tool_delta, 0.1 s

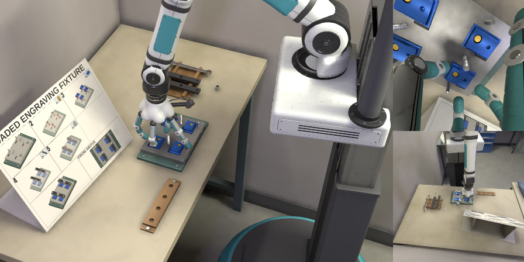R -108 1303 1319, -1 100 0, -73 -1 -68, 54, tips 0 -35 147, 105 -34 136, 20 28 146, -20 28 147, -111 -36 131. Base. Camera 1364, 1 70 72, 100 -1 0

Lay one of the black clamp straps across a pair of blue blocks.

R501500492500500500499t500500501i504499497m500500500r500500500l498499499 B500500500
